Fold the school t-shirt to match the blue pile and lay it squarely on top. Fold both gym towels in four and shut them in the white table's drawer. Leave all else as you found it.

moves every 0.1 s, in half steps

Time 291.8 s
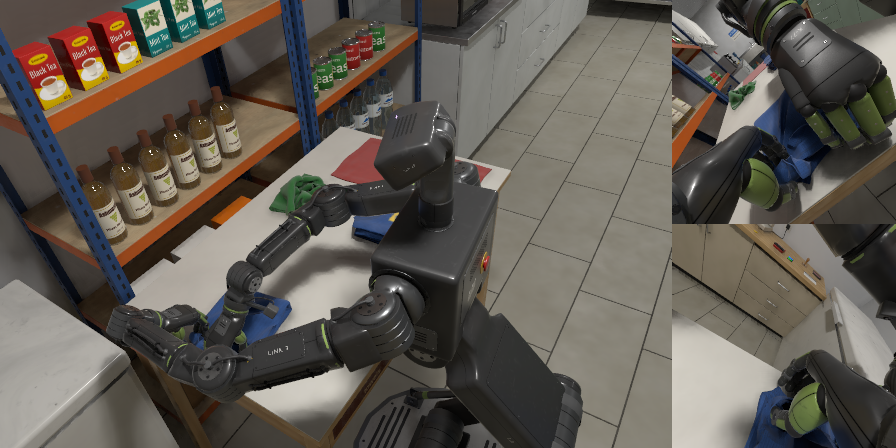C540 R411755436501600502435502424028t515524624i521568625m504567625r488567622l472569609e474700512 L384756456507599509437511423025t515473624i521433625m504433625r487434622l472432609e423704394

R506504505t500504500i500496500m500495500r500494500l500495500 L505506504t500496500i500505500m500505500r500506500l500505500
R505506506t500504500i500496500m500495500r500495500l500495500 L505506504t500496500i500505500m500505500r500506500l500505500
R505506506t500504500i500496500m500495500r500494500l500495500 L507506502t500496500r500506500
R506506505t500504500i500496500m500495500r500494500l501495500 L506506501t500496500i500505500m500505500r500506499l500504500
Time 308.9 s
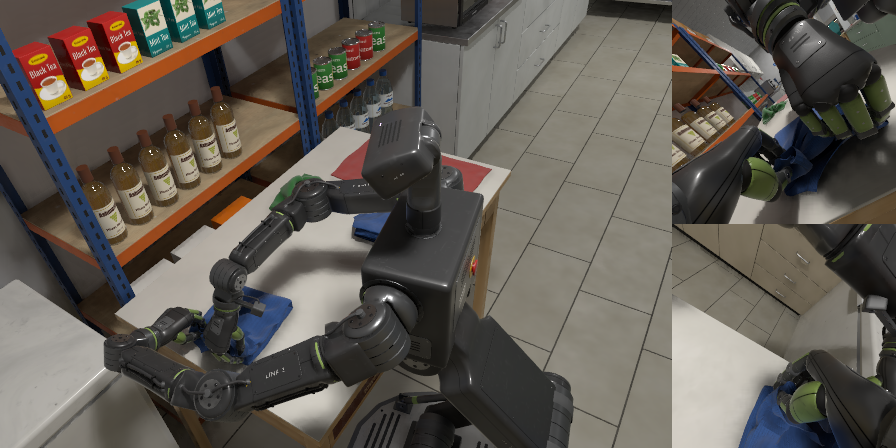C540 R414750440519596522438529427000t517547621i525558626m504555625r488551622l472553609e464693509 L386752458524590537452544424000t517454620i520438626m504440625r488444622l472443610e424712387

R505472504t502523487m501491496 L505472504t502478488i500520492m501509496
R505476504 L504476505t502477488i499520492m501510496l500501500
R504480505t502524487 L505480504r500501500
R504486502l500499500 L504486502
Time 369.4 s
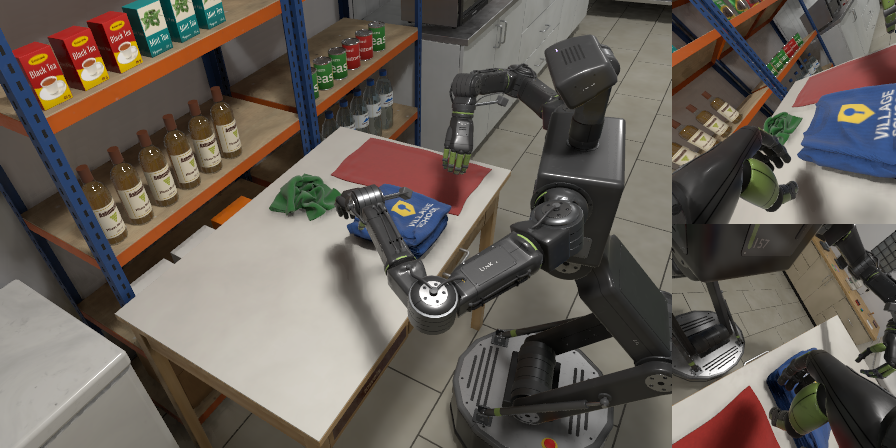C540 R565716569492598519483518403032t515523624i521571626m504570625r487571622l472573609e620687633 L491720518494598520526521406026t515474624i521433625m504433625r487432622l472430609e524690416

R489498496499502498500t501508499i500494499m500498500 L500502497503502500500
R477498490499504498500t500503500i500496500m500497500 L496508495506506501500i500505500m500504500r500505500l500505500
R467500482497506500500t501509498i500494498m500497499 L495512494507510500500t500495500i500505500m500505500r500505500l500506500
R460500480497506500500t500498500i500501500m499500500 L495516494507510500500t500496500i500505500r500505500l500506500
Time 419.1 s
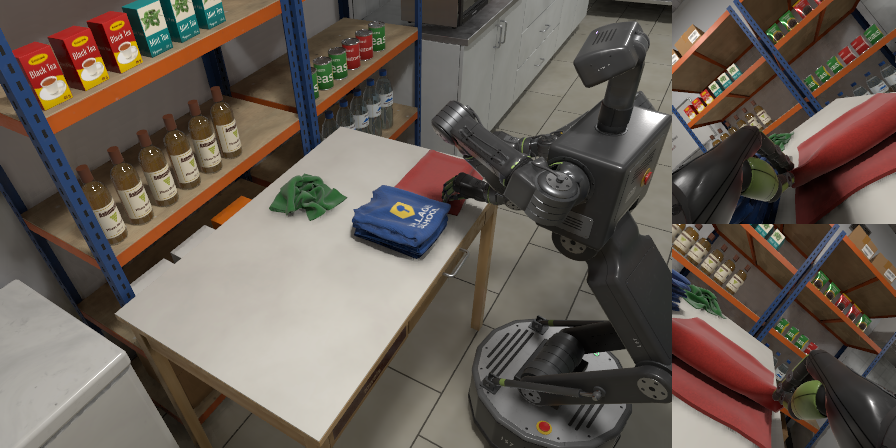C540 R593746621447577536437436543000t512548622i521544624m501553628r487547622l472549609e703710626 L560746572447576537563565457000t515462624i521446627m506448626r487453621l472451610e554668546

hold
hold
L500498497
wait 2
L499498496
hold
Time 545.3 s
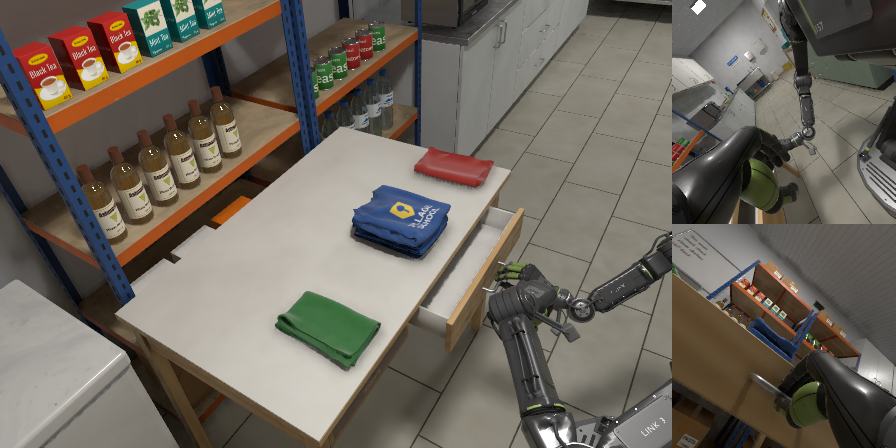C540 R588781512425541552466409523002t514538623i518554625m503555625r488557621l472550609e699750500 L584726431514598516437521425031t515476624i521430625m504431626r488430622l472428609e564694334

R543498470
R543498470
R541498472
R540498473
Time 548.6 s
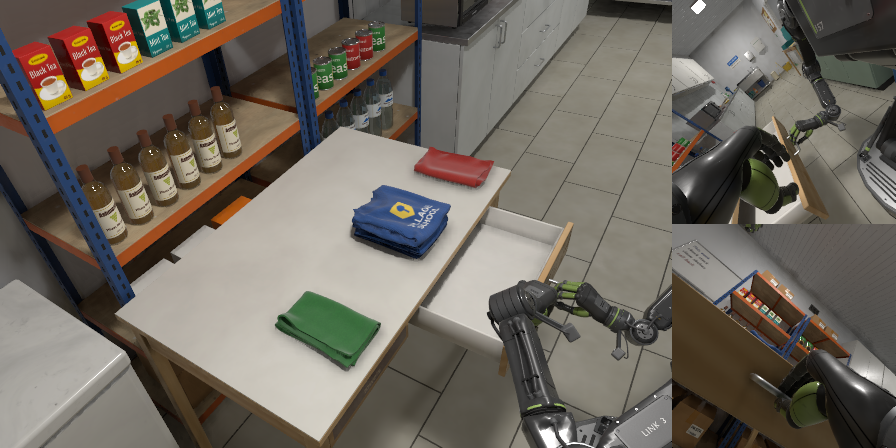C540 R618781492425541552466409523002t514538623i517554625m503555625r488557621l472550609e721748495 L584726431514598516437521425031t515476624i521430625m504431626r488430622l472428609e564694334

R511498492
R511498492
R510496490
R510496490
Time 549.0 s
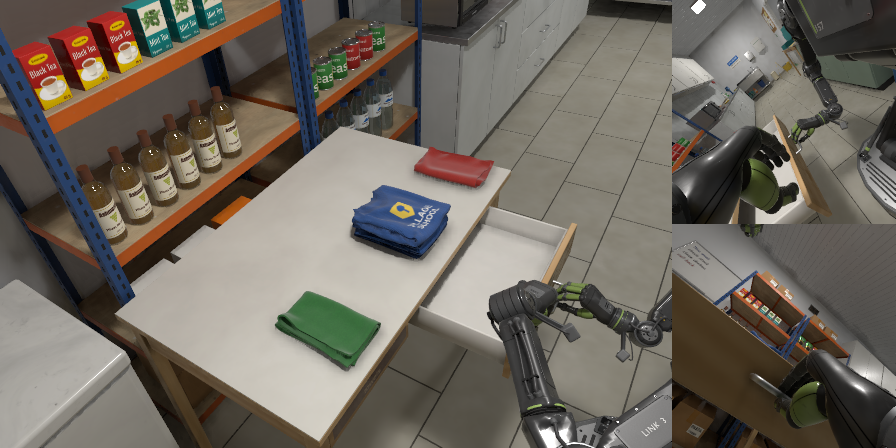C540 R620781491425541552466409523002t514537623i517554625m503555625r488557621l472550609e722747495 L584726431514598516437521425031t515476624i521430625m504431626r488430622l472428609e564694334

R510496493
R510496493
R511496492
R511496492
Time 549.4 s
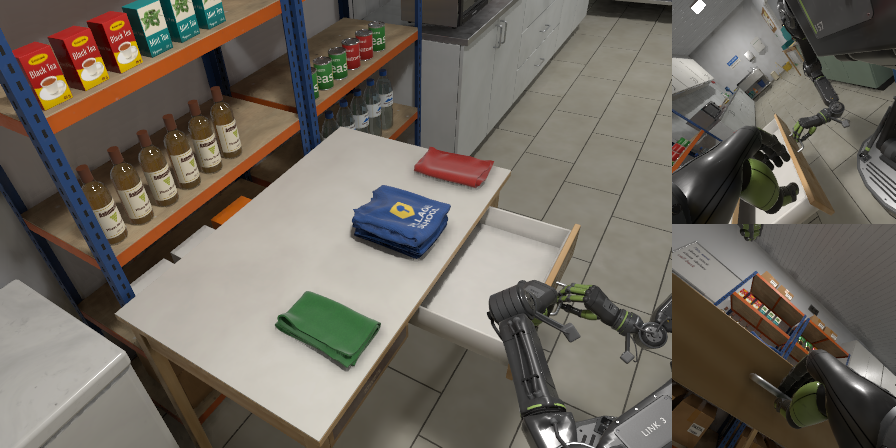C540 R622781489425541552466409523002t514537623i517554625m503555625r488557621l472550609e723747495 L584726431514598516437521425031t515476624i521430625m504431626r488430622l472428609e564694334

R511496492
R510498493
R510498493
R511496492
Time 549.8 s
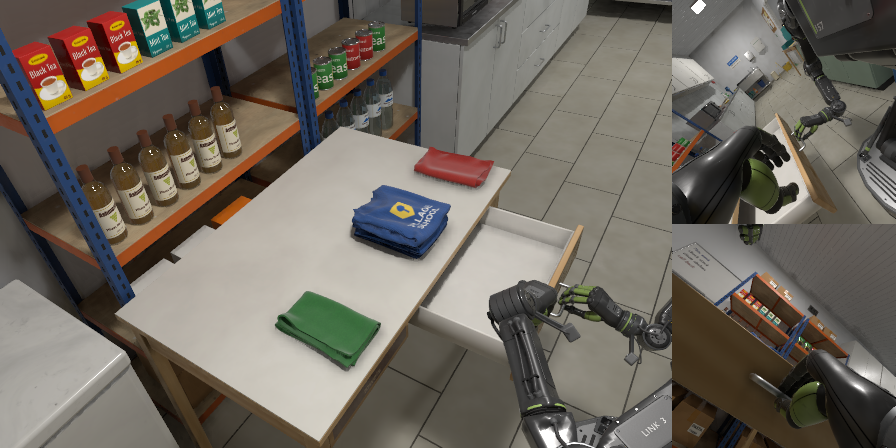C540 R624781488425541552466409523002t514537623i517554625m503555625r488556621l472550609e724747494 L584726431514598516437521425031t515476624i521430625m504431626r488430622l472428609e564694334

R511496492
R511498492
R510498493
R511496492
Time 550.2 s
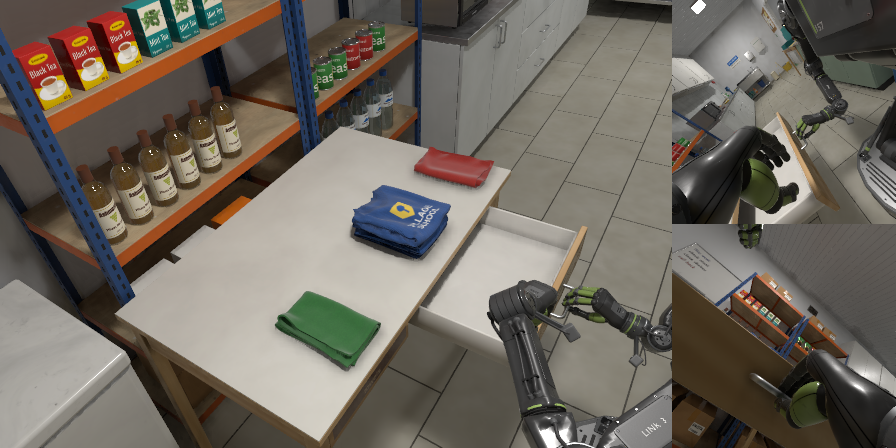C540 R626781487425541552466409523002t514537623i517554625m503555625r488556621l472550609e726746494 L584726431514598516437521425031t515476624i521430625m504431626r488430622l472428609e564694334

R511496492
R511496492
R510496493
R511498492
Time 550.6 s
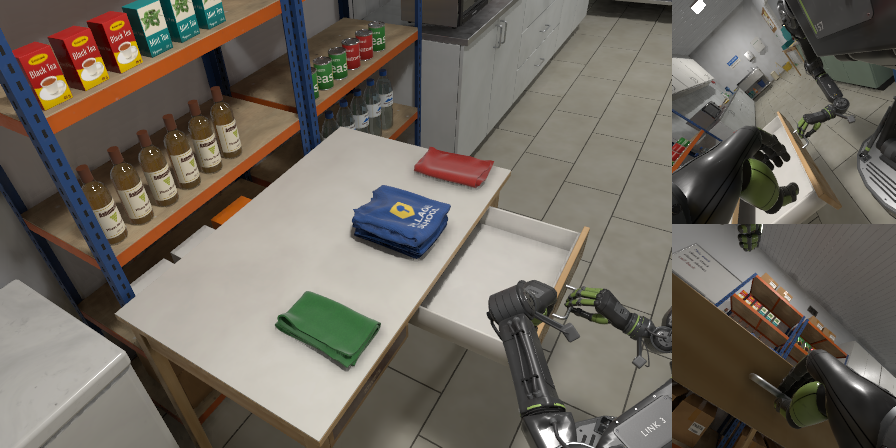C540 R628781486425541552466409523002t514537623i517554625m503555626r488557621l472550609e727746493 L584726431514598516437521425031t515476624i521430625m504431626r488430622l472428609e564694334

R516498488
R519496486
R502498499500500500500
hold
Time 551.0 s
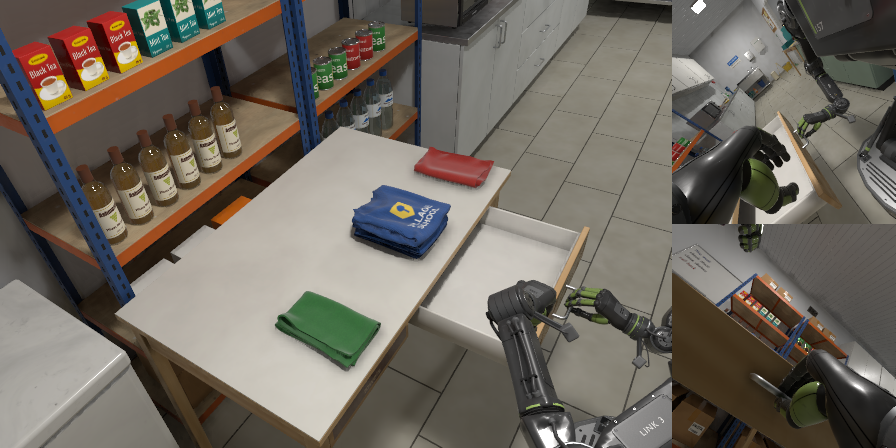C540 R628782486425541552466409522002t514538623i517554625m503555625r488557621l472550609e727746493 L584726431514598516437521425031t515476624i521430625m504431626r488430622l472428609e564694334

hold
hold
hold
Rt503518493i502488496m501494498r500498499 Lt500505500i500495500m500495500r500495500l500495500
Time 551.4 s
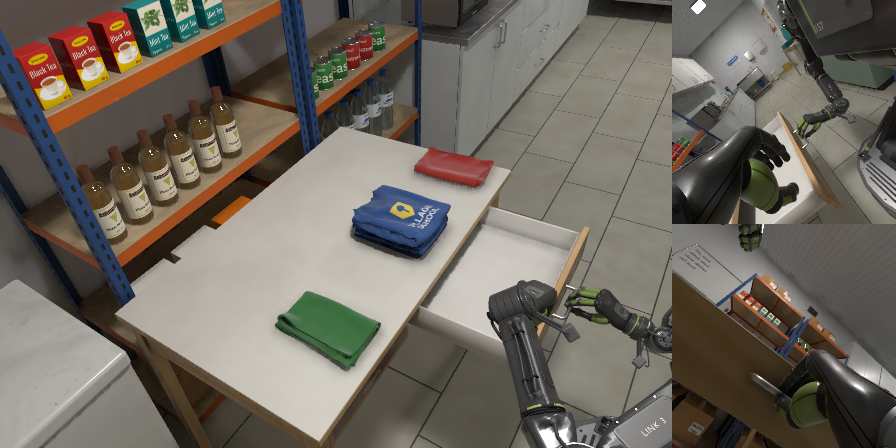C540 R628782486425541553466409523002t514538623i517554625m503555626r488557621l472550609e727746493 L584726431514598516437521425031t515476624i521430625m504431626r488430622l472428609e564694334

R503498498t500502500i500499500m500499500r500499500
Rt500498500i499502500m500502500r500502500l500502500 Li500496500
R502498499t500496499i498503499m500504499r500504500l500504500
Rt501492500i499509499m500510499r500508500l499511500
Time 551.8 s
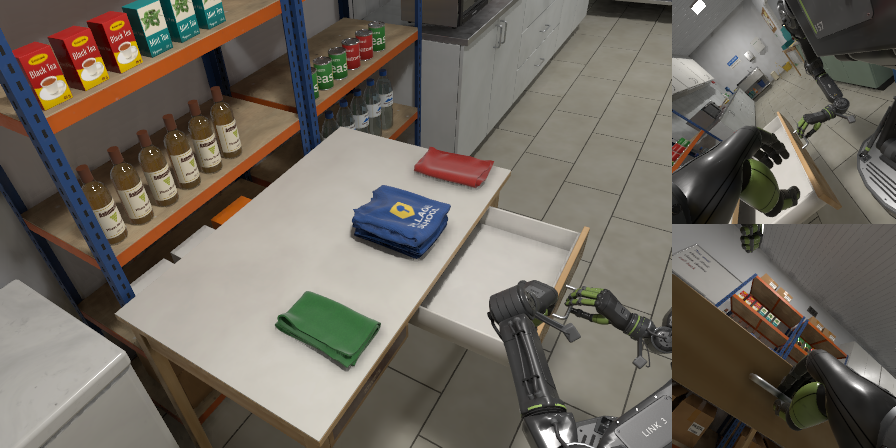C540 R628781485425541552466409523009t514534623i517558626m503558626r488559621l472553609e727746493 L584726431514598516437521425040t515481624i521426625m504426626r487425622l472423609e564694334

Rt501480500i500519499m500518500r500513500l499521501
Rt501485501i503518500m501514500r500510500
Rt500491500i503510500m501509500r500510500l500512500
Rt500499500i503502500l501507499
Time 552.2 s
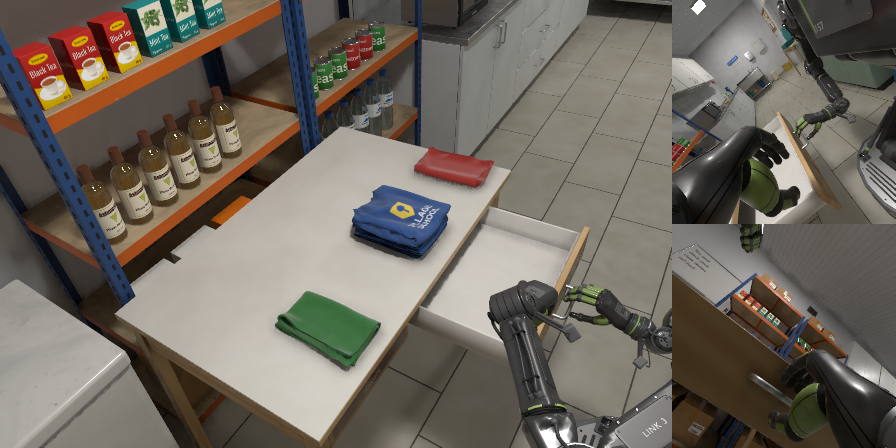C540 R628781485425541553466409523041t515519624i519575625m503574626r488573621l471573610e727746493 L584726431514598516437521425040t515481624i521426625m504426626r487425622l472423609e564694334

R503498500i502499500
R511496494
R519496488
R522494486
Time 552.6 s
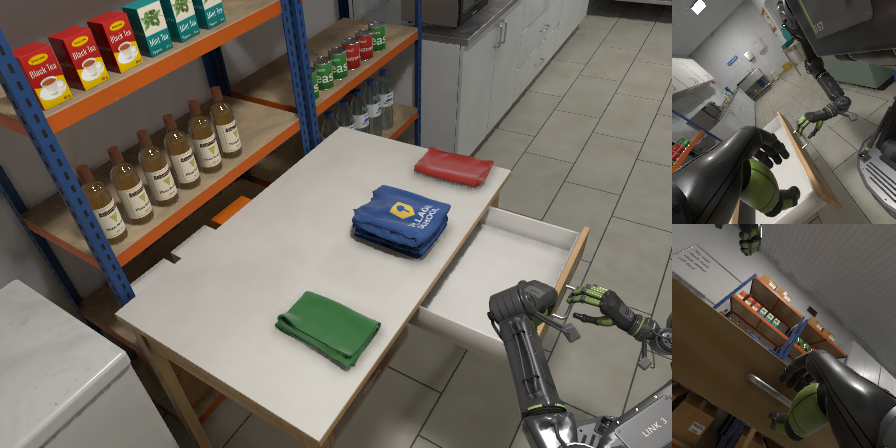C540 R631781484425541552466409523041t515519624i521575625m503575626r488575621l472576609e728746493 L584726431514598516437521425040t515481624i521426625m504426626r487425622l472423609e564694334

R519490488
R514488492
R508486497499498498500
R503482500496494495500
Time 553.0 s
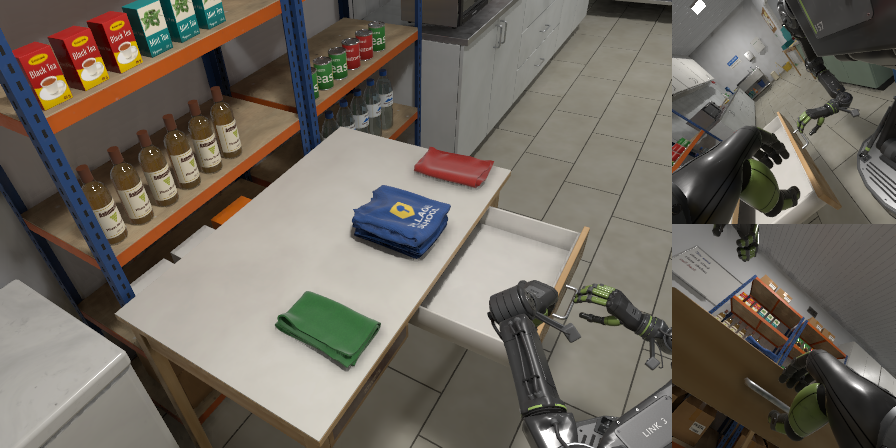C540 R633778482425542551465409523041t515519624i521575625m503575626r488575621l472576609e730744493 L584726431514598516437521425040t515481624i521426625m504426626r487425622l472423609e564694334

R502476503495490494500
R502468506494490492500
R502462506494490492500
R502458509496490491500 L493498500
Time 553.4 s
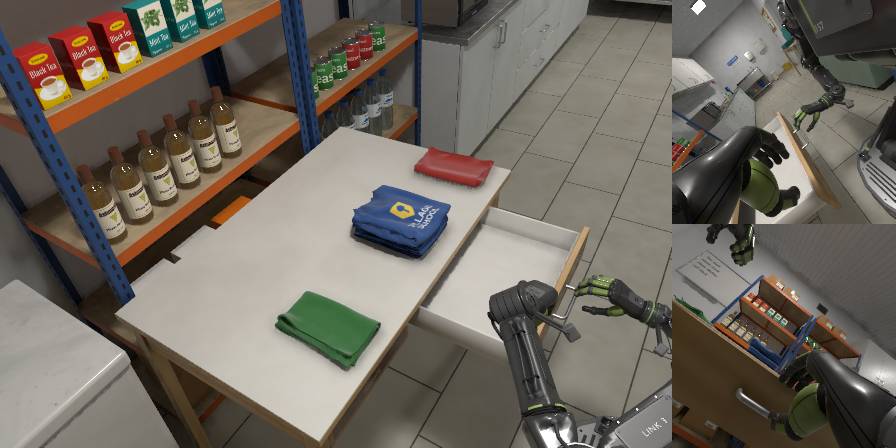C540 R633772483424548544458412524041t515519624i521575625m503575626r488575621l472576609e734739499 L584726431514598516437521425040t515481624i521426625m504426626r487425622l472423609e564694334

R500456510496490491500 L485498496498500501500
R500456510494488492500 L479500496497498502500
R501458512494488492500 L475500496497498502500
R500460513495486486500 L471500494495500504500
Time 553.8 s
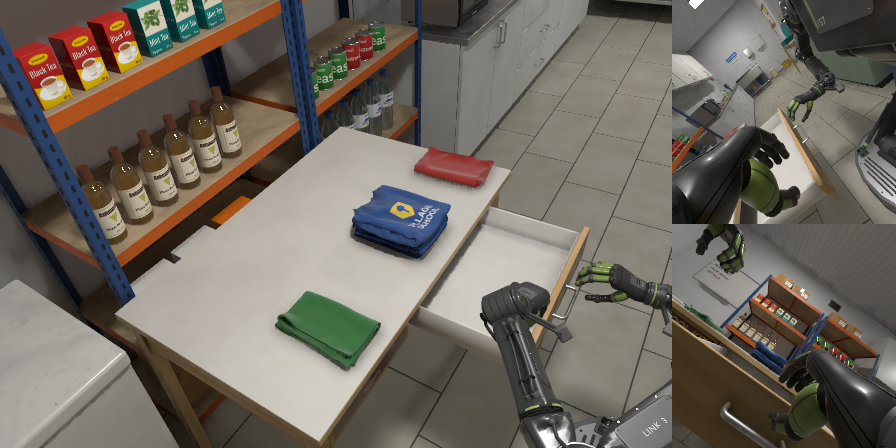C540 R634763485425556535450417524041t515519624i521575625m503575626r488575621l472576609e737730507 L579726430513598514437519424040t515481624i521426625m504426626r487425622l472423609e564694334

R496462515497484482500 L466498495495500504500
R493464520497482480500 L464498495495498504500
R488464527496480478500 L464500495495498504500
R484464532496478478500 L460500493495498504500
